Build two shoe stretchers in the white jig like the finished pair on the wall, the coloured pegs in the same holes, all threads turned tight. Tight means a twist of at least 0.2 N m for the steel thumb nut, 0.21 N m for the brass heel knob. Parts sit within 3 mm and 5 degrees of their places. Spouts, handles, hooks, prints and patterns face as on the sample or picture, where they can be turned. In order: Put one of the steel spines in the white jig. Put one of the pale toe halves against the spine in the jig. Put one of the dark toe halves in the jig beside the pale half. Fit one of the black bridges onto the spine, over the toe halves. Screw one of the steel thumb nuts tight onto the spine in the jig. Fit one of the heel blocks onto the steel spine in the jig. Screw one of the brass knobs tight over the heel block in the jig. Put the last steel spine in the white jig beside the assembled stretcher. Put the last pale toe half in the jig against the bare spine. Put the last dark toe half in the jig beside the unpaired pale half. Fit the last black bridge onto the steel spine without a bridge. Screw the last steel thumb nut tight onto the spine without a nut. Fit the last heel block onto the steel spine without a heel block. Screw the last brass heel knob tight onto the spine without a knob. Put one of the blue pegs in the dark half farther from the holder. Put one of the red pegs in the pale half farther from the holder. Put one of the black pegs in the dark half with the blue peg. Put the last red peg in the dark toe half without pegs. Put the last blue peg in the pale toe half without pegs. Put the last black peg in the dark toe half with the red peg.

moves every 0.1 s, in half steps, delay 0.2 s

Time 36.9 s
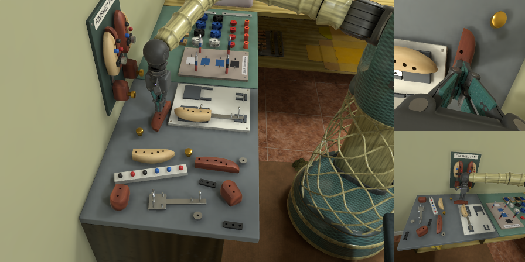C545 R472717504500600500404500527000e540639602

R498492498500500500540
R497498495500500500540
R497502495500500500533
R496502497
hold
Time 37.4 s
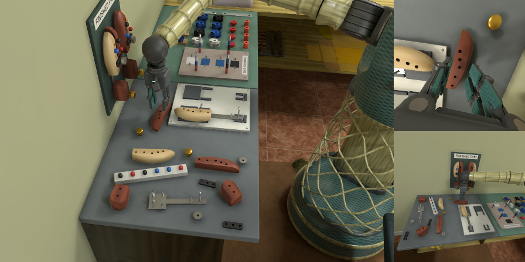C545 R471715504500600500404500527048e540638601

R502502500
hold
hold
R502502500
hold
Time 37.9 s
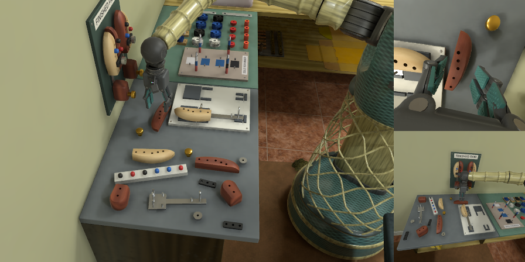C545 R471715503500600500404500527058e540638601

hold
hold
R504506499
R504512499
R502522498
R502528498
